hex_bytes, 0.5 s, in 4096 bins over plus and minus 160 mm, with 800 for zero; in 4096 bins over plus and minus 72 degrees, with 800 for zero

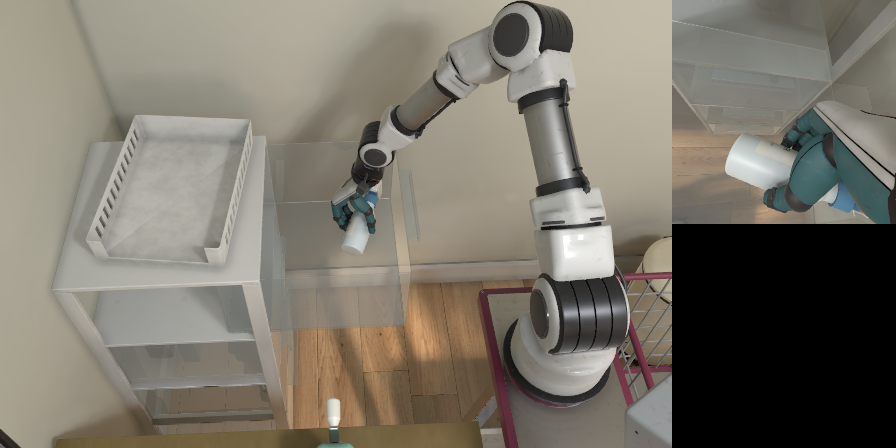R 24 1177 921, 30 91 -28, -82 40 40, 45, tips 16 15 124, 20 75 125, 4 75 125, -13 74 122. Camera 1260, -2 78 62, 100 2 0

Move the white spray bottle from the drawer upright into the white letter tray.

97B7153766E869B6DCB07800800800800800800800800800800800800
